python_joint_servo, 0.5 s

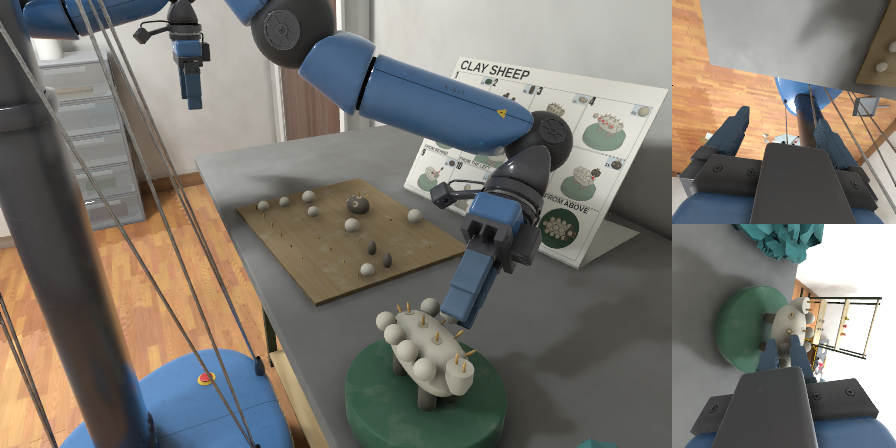R joints 33 28 44 -44 -99 30, 337 -564 115, -69 -36 -63, -53 -34 78, 20. L joints 0 -40 142 0 -106 0, 177 216 201, -7 0 -100, 0 -100 0, 94. Torso joints 831. Base. Camera 59 -916 454, 32 82 -47, 92 -38 -4
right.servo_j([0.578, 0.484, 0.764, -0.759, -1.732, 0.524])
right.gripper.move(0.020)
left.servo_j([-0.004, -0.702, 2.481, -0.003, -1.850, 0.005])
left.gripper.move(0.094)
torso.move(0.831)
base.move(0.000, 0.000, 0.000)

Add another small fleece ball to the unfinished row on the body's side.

right.servo_j([0.586, 0.472, 0.766, -0.764, -1.719, 0.526])
right.gripper.move(0.035)
left.servo_j([-0.007, -0.702, 2.481, -0.003, -1.851, 0.008])
